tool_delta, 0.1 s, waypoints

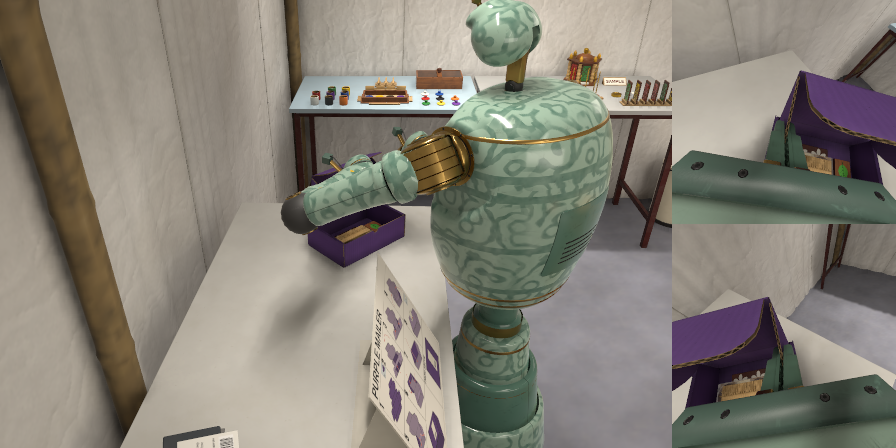R 118 788 1619, -49 65 57, 76 1 65, 2. L -59 790 1468, -50 66 56, 74 -1 67, 2. Base. Camera 982, -2 51 86, 100 3 0

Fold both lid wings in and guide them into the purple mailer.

R477496497497518505498 L478503497504519495498 B500500500
